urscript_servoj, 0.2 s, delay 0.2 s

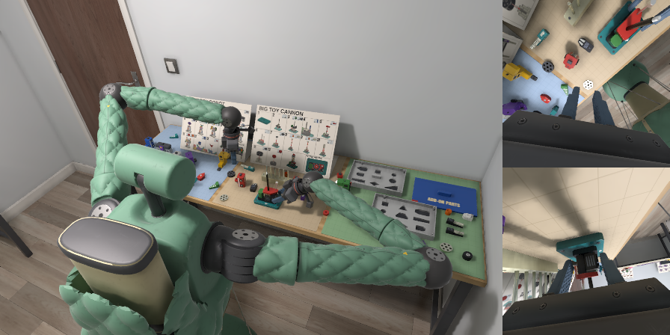R joints 62 74 -70 134 107 -46 -37, 554 -187 45, 7 76 -64, -100 10 0, 50. L joints 119 31 -104 122 114 -83 21, 572 10 203, -3 6 -100, -90 -43 0, 25. Torso joints 459. Camera -435 -554 1058, 71 34 -62, 36 -93 -10
servoj([1.0768, 1.2829, -1.2192, 2.3309, 1.8598, -0.8108, -0.6439]) # right
rq_move(139) # right
servoj([2.0821, 0.5387, -1.8096, 2.1211, 1.9821, -1.4424, 0.3643]) # left
rq_move(196) # left
set_torso([0.459])

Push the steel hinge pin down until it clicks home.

servoj([1.0718, 1.2740, -1.2209, 2.3283, 1.8570, -0.8114, -0.6488]) # right
rq_move(172) # right
